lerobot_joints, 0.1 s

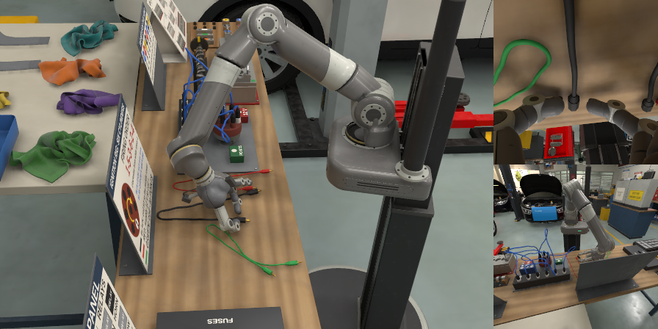R joints -2 51 33 103 -40 77 109, 400 215 9, -51 -13 -85, 8 -99 10, 28, tips 0 -27 157, 30 125 157, 0 24 160, -30 125 157. Torso joints 812. Base. Camera 198 1501 1171, 11 -79 -60, -99 -17 3
{"j1.pos": -1.7, "j2.pos": 51.2, "j3.pos": 33.3, "j4.pos": 102.9, "j5.pos": -39.8, "j6.pos": 76.7, "j7.pos": 109.2, "grip.pos": 18, "thumb_x.pos": 0.0, "thumb_y.pos": -27.1, "thumb_z.pos": 157.3, "index_x.pos": 30.3, "index_y.pos": 124.5, "index_z.pos": 156.9, "middle_x.pos": 0.0, "middle_y.pos": 24.4, "middle_z.pos": 159.9, "ring_x.pos": -30.3, "ring_y.pos": 124.9, "ring_z.pos": 156.8, "t1.pos": 811.8, "forward.pos": 0.0, "left.pos": 0.0, "turn_left.pos": 0.0}

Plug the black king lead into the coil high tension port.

{"j1.pos": -1.7, "j2.pos": 51.3, "j3.pos": 33.2, "j4.pos": 103.2, "j5.pos": -39.8, "j6.pos": 76.1, "j7.pos": 109.5, "grip.pos": 19, "thumb_x.pos": 0.0, "thumb_y.pos": -27.0, "thumb_z.pos": 157.4, "index_x.pos": 30.3, "index_y.pos": 124.6, "index_z.pos": 157.4, "middle_x.pos": 0.0, "middle_y.pos": 25.2, "middle_z.pos": 159.8, "ring_x.pos": -30.3, "ring_y.pos": 124.9, "ring_z.pos": 156.9, "t1.pos": 811.9, "forward.pos": 0.0, "left.pos": 0.0, "turn_left.pos": 0.0}
